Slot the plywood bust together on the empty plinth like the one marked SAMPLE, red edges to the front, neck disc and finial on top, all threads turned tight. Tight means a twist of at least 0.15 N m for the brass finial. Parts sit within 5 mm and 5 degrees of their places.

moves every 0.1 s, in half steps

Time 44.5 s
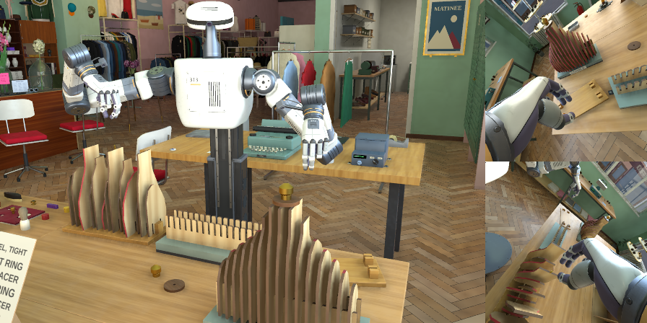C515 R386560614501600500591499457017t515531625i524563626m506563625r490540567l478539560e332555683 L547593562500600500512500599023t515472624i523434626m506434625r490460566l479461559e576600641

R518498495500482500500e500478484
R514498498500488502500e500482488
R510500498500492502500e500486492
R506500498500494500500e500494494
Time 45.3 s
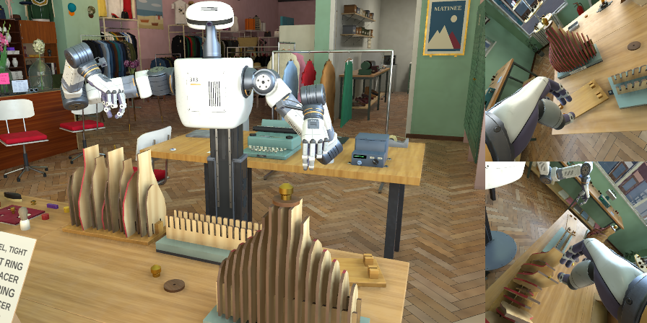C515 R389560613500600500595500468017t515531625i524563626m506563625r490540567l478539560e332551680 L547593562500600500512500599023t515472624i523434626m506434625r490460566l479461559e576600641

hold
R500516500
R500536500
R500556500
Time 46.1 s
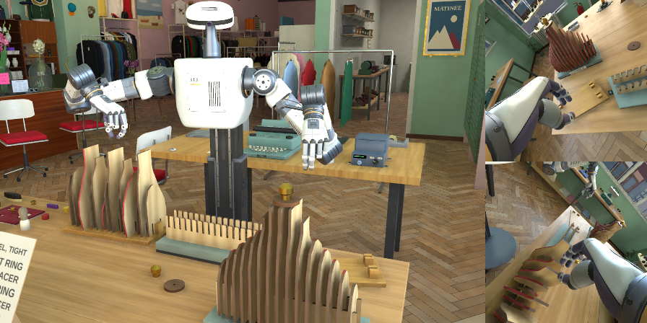C515 R389579613500600500595500468017t515531625i524563626m506563625r490540567l478539560e332556686 L547593562500600500512500599023t515472624i523434626m506434625r490460566l479461559e576600641

R500562502
R500554500
R500544500
R500538500
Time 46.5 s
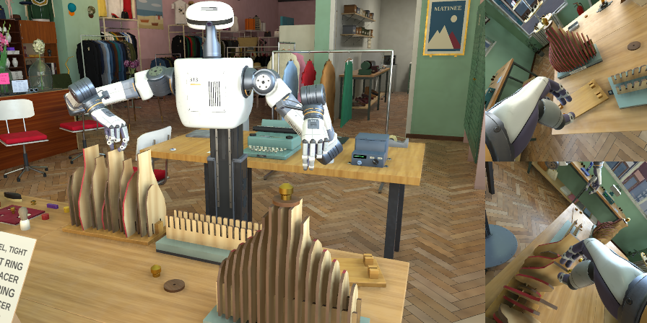C515 R389590613500600500595500468017t515531625i524563626m506563625r490540567l478539560e332559689 L547593562500600500512500599023t515472624i523434626m506434625r490460566l479461559e576600641

R500530500
R500520500
hold
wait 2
Rt501507499i498495498m499495498
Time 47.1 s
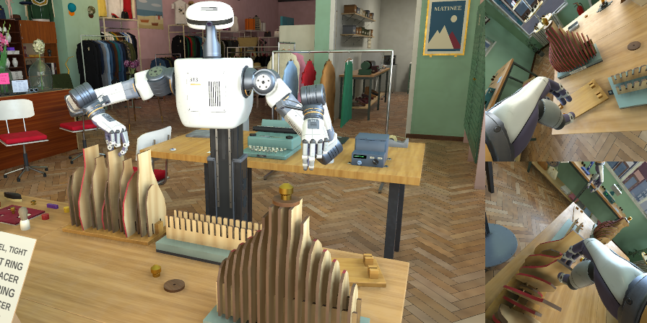C515 R389593613500600500595500468017t515531625i524563626m506563625r490540567l478539560e332560690 L547593562500600500512500599023t515472624i523434626m506434625r490460566l479461559e576600641

hold
Rt501507499i498495498m499495498
Rt501507499i499496499m499495498
Rt501507499i499496499m499495498
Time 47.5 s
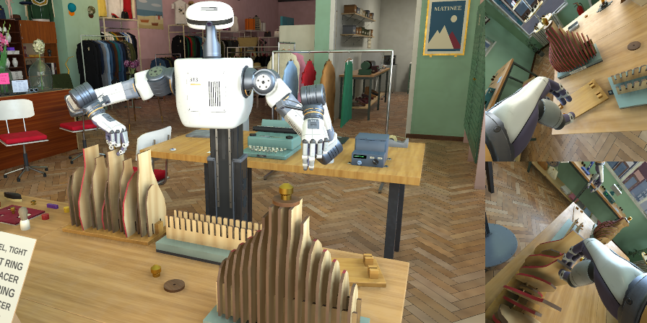C515 R389593613500600500595500468004t516538624i522557624m505557623r490540567l478539560e332560690 L547593562500600500512500599023t515472624i523434626m506434625r490460566l479461559e576600641

Rt500508498m499495497
Rt500510497i499495498m500495497
Rt500511496m500495497
hold
Ri500495498
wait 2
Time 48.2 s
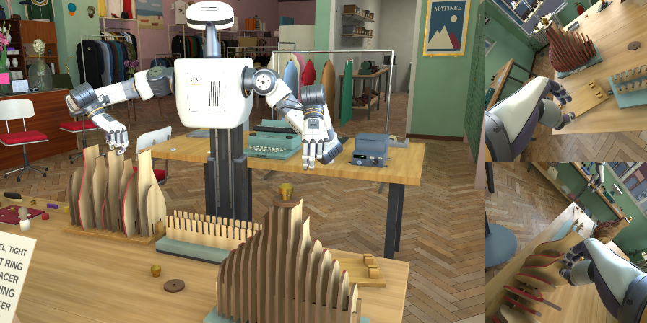C515 R389593613500600500595500468002t516540624i521557623m504556622r490540567l478539560e332560690 L547593562500600500512500599023t515472624i523434626m506434625r490460566l479461559e576600641

R500498500
R500494500
R500488500
R500480500
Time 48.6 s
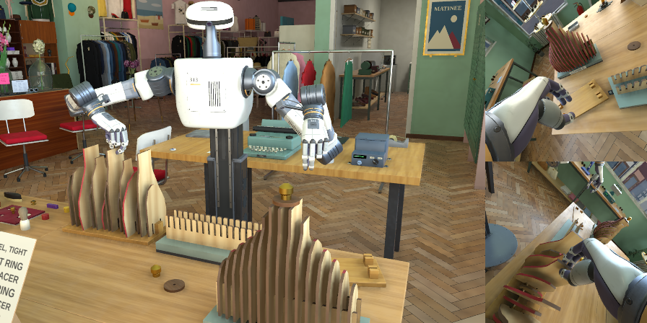C515 R389592613500600500595500468002t516540624i521557623m504556622r490540567l478539560e332560690 L547593562500600500512500599023t515472624i523434626m506434625r490460566l479461559e576600641

R500470500
R500458500
R500444500e496480490
R500434500
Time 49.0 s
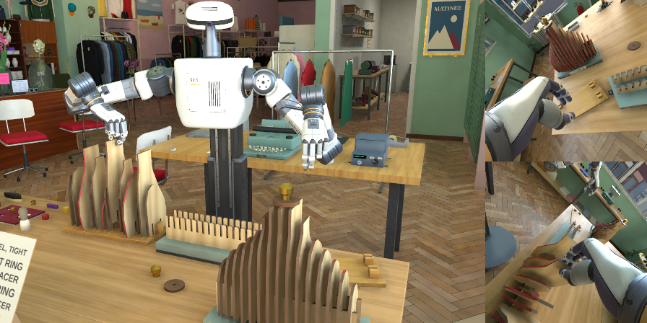C515 R389582613500600499595500468002t516540624i521557623m504556622r490540567l478539560e332558689 L547593562500600500512500599023t515472624i523434626m506434625r490460566l479461559e576600641

R500426500
R500418498
R500410498
R500406498
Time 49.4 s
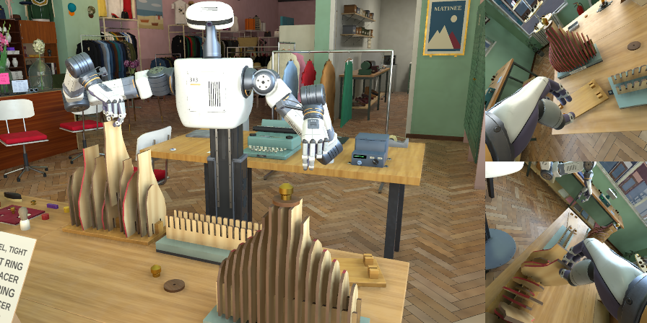C515 R389566613500600499595500468002t516540624i521557623m504556622r490540567l478539560e332554683 L547593562500600500512500599023t515472624i523434626m506434625r490460566l479461559e576600641

R500406498
R500404498
R500402498
R502404498e509460456
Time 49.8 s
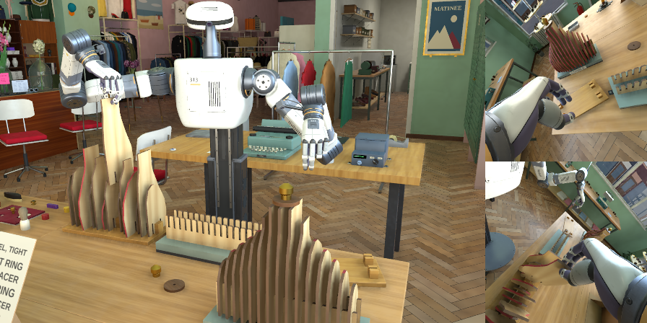C515 R389546612500600499595500468002t516540624i521557623m504556622r490540567l478539560e333548675 L547593562500600500512500599023t515472624i523434626m506434625r490460566l479461559e576600641

R504406496e513456452
R508408494e513452456
R514412492e519450453
R518420489e521454453
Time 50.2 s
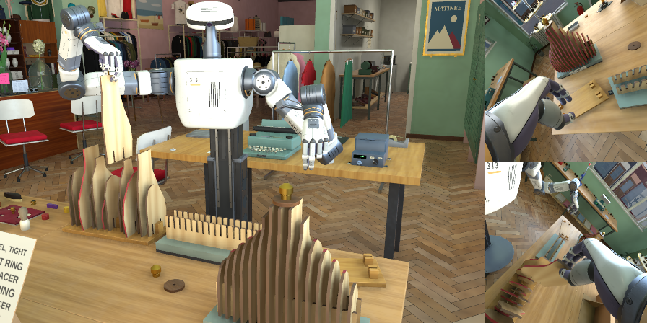C515 R390528611500600500595500468002t516540624i521557623m504556622r490540567l478539560e336538665 L547593562500600500512500599023t515472624i523434626m506434625r490460566l479461559e577600641

R526432485502502500500
R533438481e525450459
R543450477e523446469
R553456474
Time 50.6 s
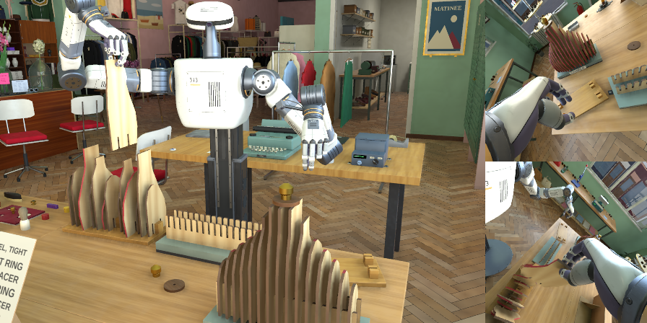C515 R398516607500600501594500467002t516540624i521557623m504556622r490540567l478539560e341529657 L547593562500600500512500599023t515472624i523434626m506434625r490460566l479461559e576600641

R563468470
R571478466500502500500
R579488462
R585498460
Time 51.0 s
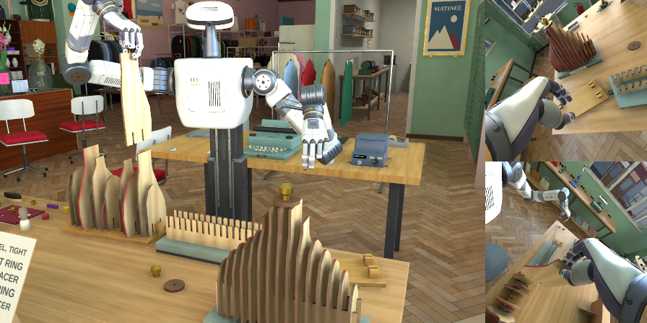C515 R412513600500600501594500466002t516540624i521557623m504556622r490540567l478539560e348523647 L547593562500600500512500599023t515472624i523434626m506434625r490460566l479461559e576600641

R589508461500502498500e543486455
R591516461e543492457
R591524463500502498500e543498459
R593534465e545502459
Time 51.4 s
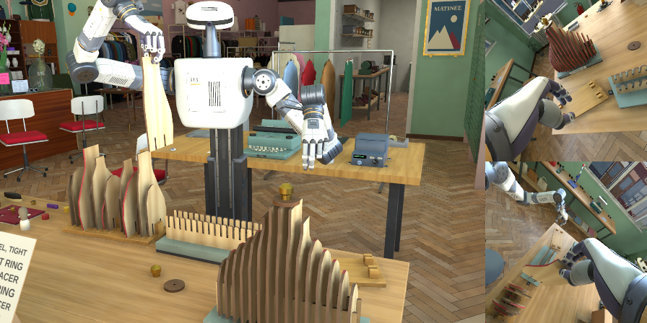C515 R431516592501600501594500465002t516540624i521557623m504556622r490540567l478539560e358521638 L547593562500600500512500599023t515472624i523434626m506434625r490460566l479461559e576600641

R591542467500502498500
R587548469500502498500
R585554472500502498500
R583558474500502498500
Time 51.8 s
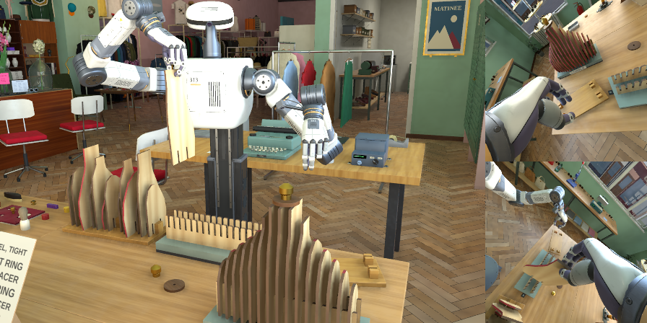C515 R449527586501600502593499464002t516540624i521557623m504556622r490540567l478539560e367523630 L547593562500600500512500599023t515472624i523434626m506434625r490460566l479461559e576600641

R577562474
R571564474500502496500
R563564472
R555562472e529526481
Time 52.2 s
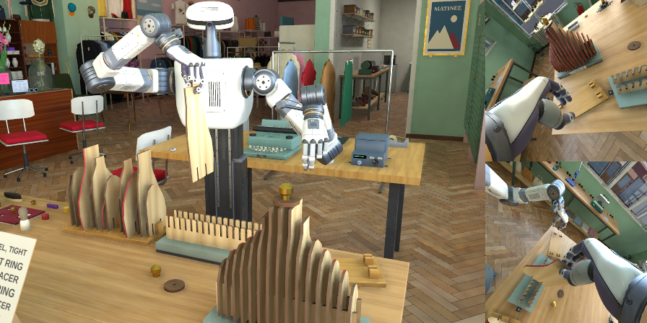C515 R463540581503600503593498463002t516540624i521557623m504556622r490540567l478539560e375529624 L547593562500600500512500599023t515472624i523434626m506434625r490460566l479461559e576600641

R545562471498500498500e528526483
R535560469e522528487
R529560465
R523556463500500498500
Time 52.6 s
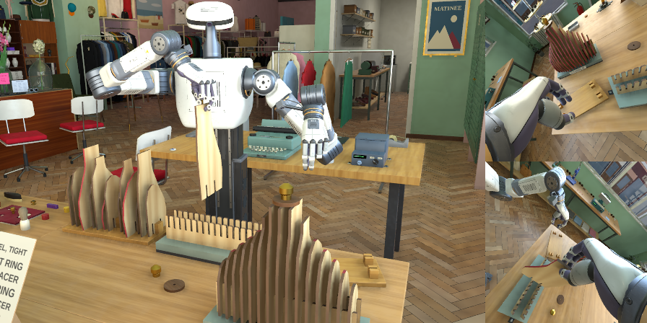C515 R470552574504600502593497463002t516540624i521557623m504556622r490540567l478539560e380534621 L547593562500600500512500599023t515472624i523434626m506434625r490460566l479461559e576600641

R517552465
R513546468498502498500
R509538474
R507532478498500498500
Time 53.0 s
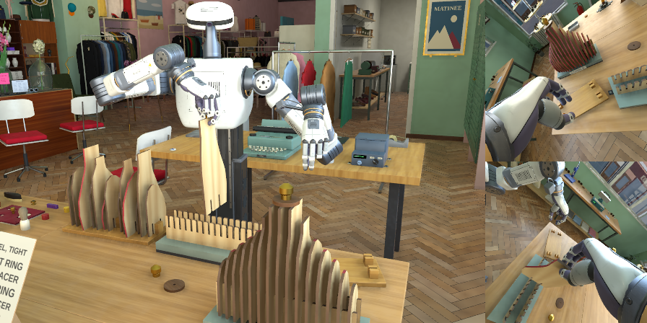C515 R472561568505600502593496463002t516540624i521557623m504556622r490540567l478539560e384540619 L547593562500600500512500599023t515472624i523434626m506434625r490460566l479461559e576600641

R506524484
R506518488
R504510494
R502504496
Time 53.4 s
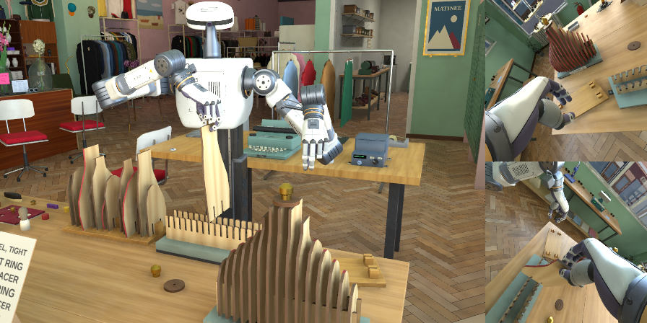C515 R473564566505600501593496463002t516540624i521557623m504556622r490540567l478539560e386543619 L547593562500600500512500599023t515472624i523434626m506434625r490460566l479461559e576600641

hold
hold
hold
R500500500
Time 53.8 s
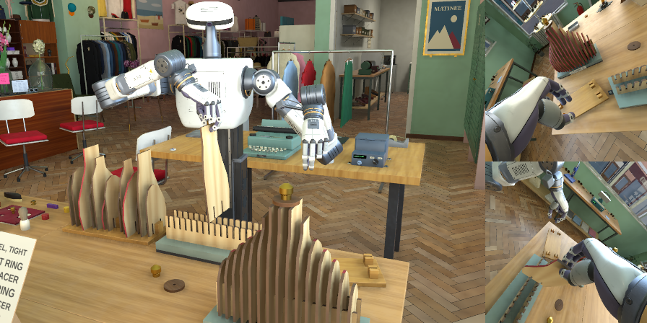C515 R473564566505600501593496463002t516540624i521557623m504556622r490540567l478539560e386543618 L547593562500600500512500599023t515472624i523434626m506434625r490460566l479461559e576600641

hold
hold
hold
hold
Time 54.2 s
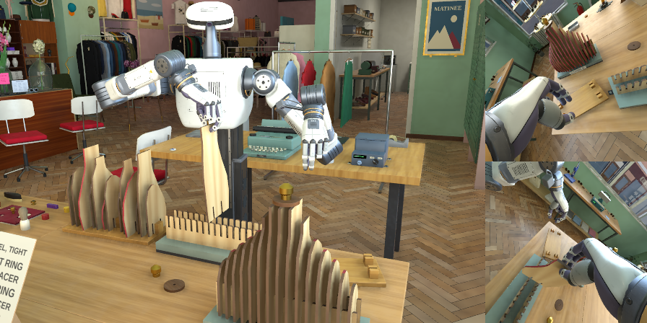C515 R473565565505600501593496463002t516540624i521557623m504556622r490540567l478539560e386543618 L547593562500600500512500599023t515472624i523434626m506434625r490460566l479461559e576600641

hold
hold
hold
R500500502500500502500
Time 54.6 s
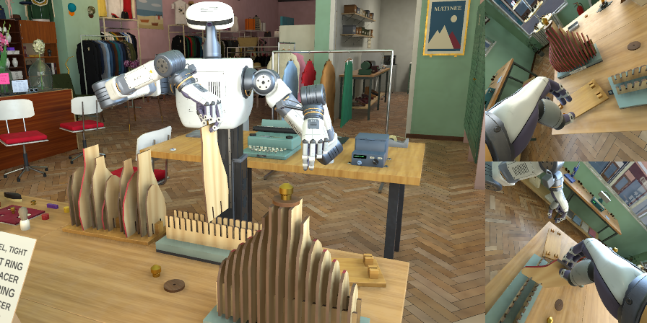C515 R473565565505600501593496463002t516540624i521557623m504556622r490540567l478539560e386543618 L547593562500600500512500599023t515472624i523434626m506434625r490460566l479461559e576600641

R498502502502498504500
R500504502502496508500
R500504502502496508500
R500504502502498508500
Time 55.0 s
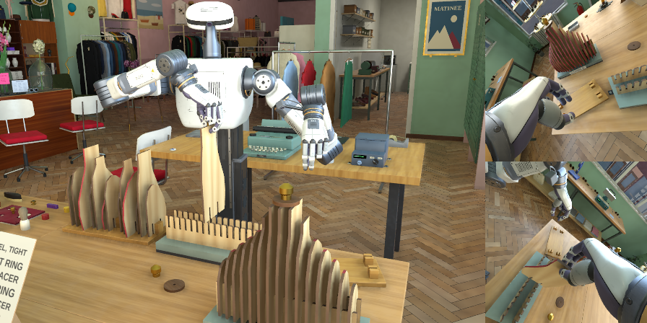C515 R473565566501600503594500465002t516540624i521557623m504556622r490540567l478539560e387542618 L547593562500600500512500599023t515472624i523434626m506434625r490460566l479461559e576600641

R498504502502498508500
R498502502502498508500
R500502502502498508500
hold
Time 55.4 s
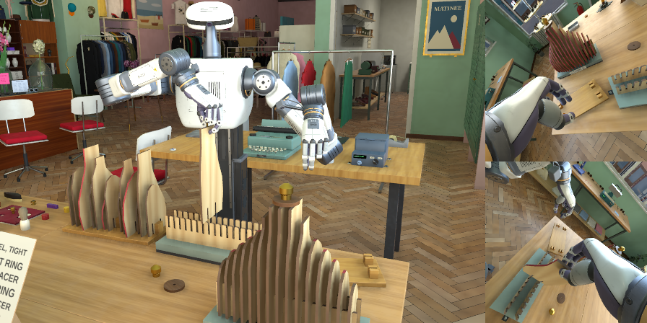C515 R473566566495600504594506466002t516540624i521557623m504556622r490540567l478539560e389540617 L547593562500600500512500599023t515472624i523434626m506434625r490460566l479461559e576600641

hold
hold
hold
hold
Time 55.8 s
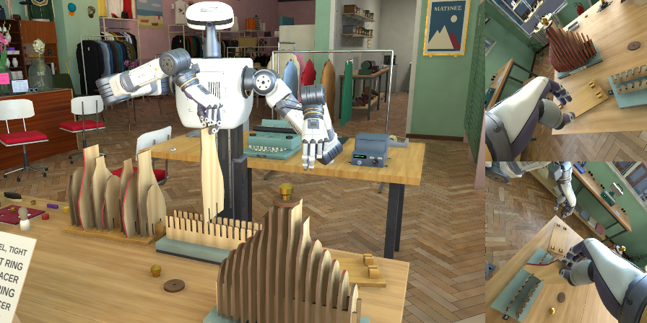C515 R473566566495600504594506466002t516540624i521557623m504556622r490540567l478539560e389540617 L547593562500600500512500599023t515472624i523434626m506434625r490460566l479461559e576600641

R500500500
hold
hold
hold
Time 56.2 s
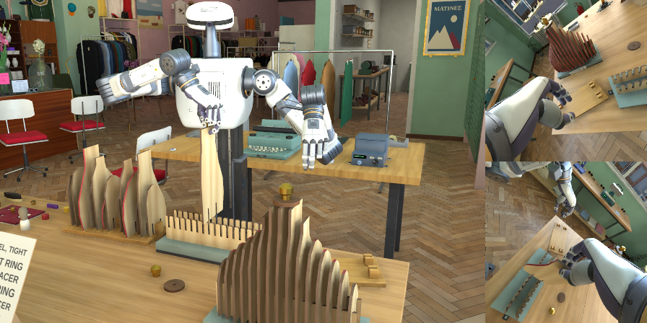C515 R473566566495600504594506466002t516540624i521557623m504556622r490540567l478539560e389540617 L547593562500600500512500599023t515472624i523434626m506434625r490460566l479461559e576600641

hold
hold
hold
R502500500
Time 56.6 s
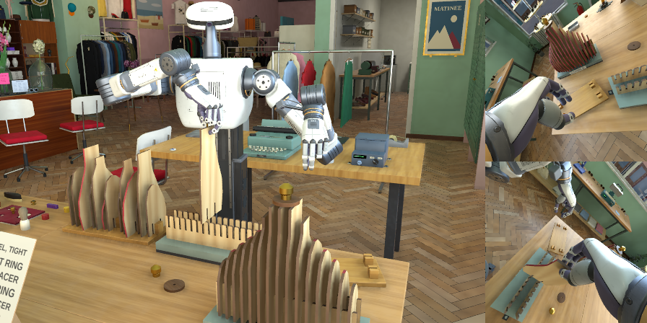C515 R473566566495600504594506466002t516540624i521557623m504556622r490540567l478539560e389540617 L547593562500600500512500599023t515472624i523434626m506434625r490460566l479461559e576600641

R506502498500498500500
R508504496
R506508498
R502510500
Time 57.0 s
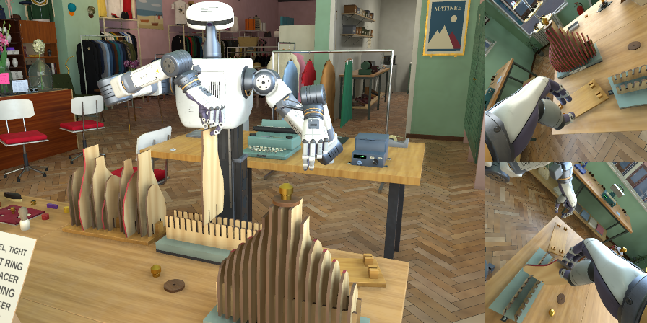C515 R474568566495600504594506467002t516540624i521557623m504556622r490540567l478539560e391540617 L547593562500600500512500599023t515472624i523434626m506434625r490460566l479461559e576600641

R500512500
R498512500
R500512500
R500510500
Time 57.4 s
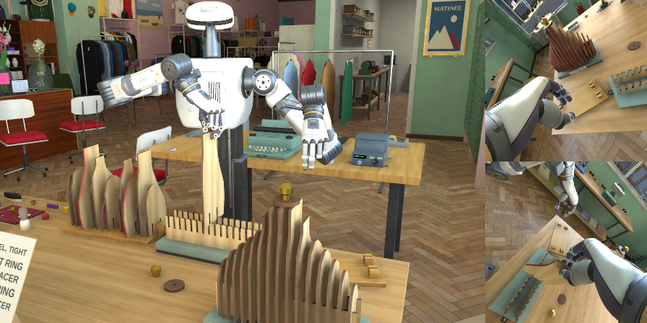C515 R474570566495600504594506467002t516540624i521557623m504556622r490540567l478539560e390542617 L547593562500600500512500599023t515472624i523434626m506434625r490460566l479461559e576600641

R500510500
R500512500e498500500
R500512500
R500512500
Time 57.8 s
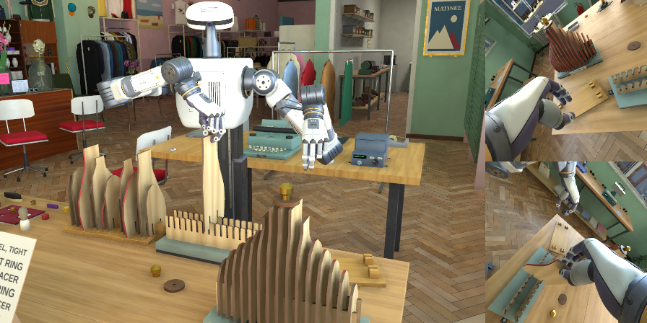C515 R474573566495600504594506467002t516540624i521557623m504556622r490540567l478539560e390543617 L547593562500600500512500599023t515472624i523434626m506434625r490460566l479461559e576600641

R500512500
R500512500
R500510500
R500510500
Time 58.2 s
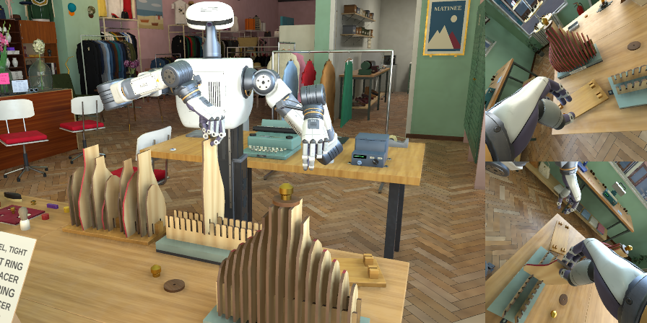C515 R474575566495600504594506467002t516540624i521557623m504556622r490540567l478539560e390544617 L547593562500600500512500599023t515472624i523434626m506434625r490460566l479461559e576600641

R500510500
R500512500
R500512502
R500512502
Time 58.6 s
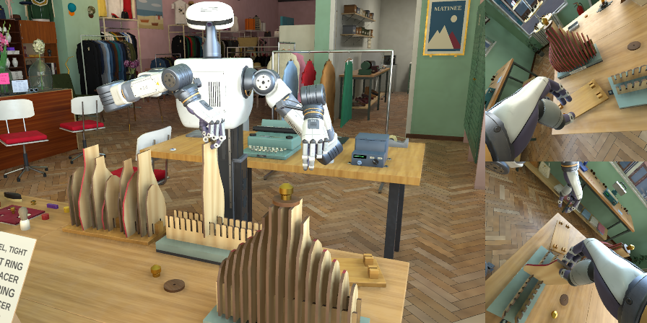C515 R474578566495600504594506467002t516540624i521557623m504556622r490540567l478539560e389546617 L547593562500600500512500599023t515472624i523434626m506434625r490460566l479461559e576600641

R500512500
R500510500
R500506500
hold
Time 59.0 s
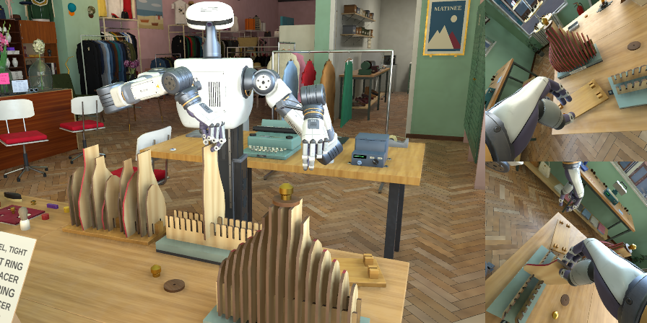C515 R474579566495600504594506467002t516540624i521557623m504556622r490540567l478539560e389547618 L547593562500600500512500599023t515472624i523434626m506434625r490460566l479461559e576600641

hold
hold
R500502500498500498500
R498506500498502496500
R498510502498502492500
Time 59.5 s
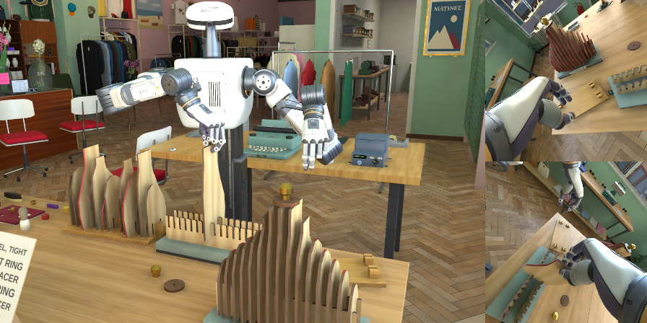C515 R474580566496600503594504466002t516540624i521557623m504556622r490540567l478539560e388548618 L547593562500600500512500599023t515472624i523434626m506434625r490460566l479461559e576600641

R498510502498500492500
R498512502498500496500
R500512500498500498500
R502512500498500498500
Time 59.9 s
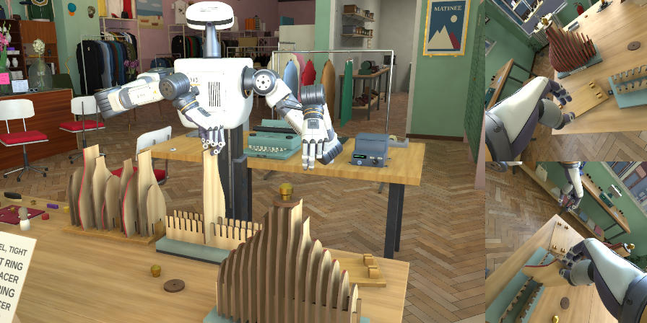C515 R474583566500600502594501466002t516540624i521557623m504556622r490540567l478539560e387550619 L547593562500600500512500599023t515472624i523434626m506434625r490460566l479461559e576600641

R500512500
R500512500
R500512500
R500512500
